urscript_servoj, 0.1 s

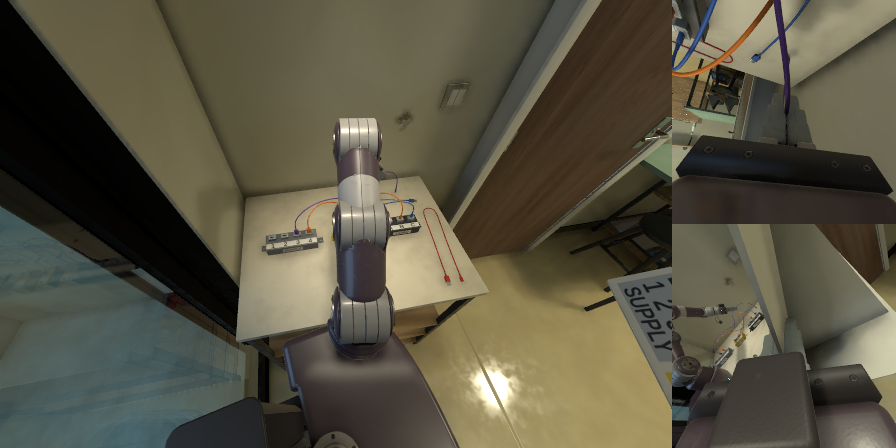R joints 41 18 27 86 -109 -93 77, 468 -265 334, 43 87 -22, 72 -48 -49, 7. L joints 72 49 1 83 64 44 -111, 367 670 151, 69 9 -72, -14 99 0, 6. Torso joints 712. Base. Head 70 52. Camera -32 72 741, 21 58 -79, 94 -34 0
servoj([0.7197, 0.3137, 0.4641, 1.5074, -1.9090, -1.6178, 1.3484]) # right
rq_move(236) # right
servoj([1.2514, 0.8542, 0.0212, 1.4564, 1.1097, 0.7712, -1.9340]) # left
rq_move(238) # left
set_torso([0.712])
set_base([0.000, 0.000, 0.0000])
set_head([1.2207, 0.9074])

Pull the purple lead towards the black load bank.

servoj([0.7206, 0.3175, 0.4669, 1.5073, -1.8988, -1.6257, 1.3390]) # right
rq_move(255) # right
servoj([1.2984, 0.8611, 0.0684, 1.4894, 1.1460, 0.7549, -2.0473]) # left
rq_move(255) # left
set_base([0.000, 0.000, -0.0003])
set_head([1.2193, 0.9075])
